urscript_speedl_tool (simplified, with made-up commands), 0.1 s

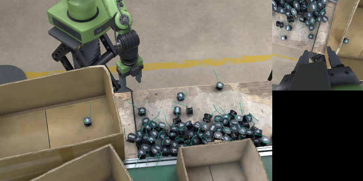R -26 1152 974, 3 100 -4, -84 0 -54, 60. Camera 2148, 0 78 63, 100 0 0

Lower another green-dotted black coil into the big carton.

speedl(in_tool([0.021, -0.109, 0.217, 0.04, 0.02, -0.13]), a=5)
rq_move(93)
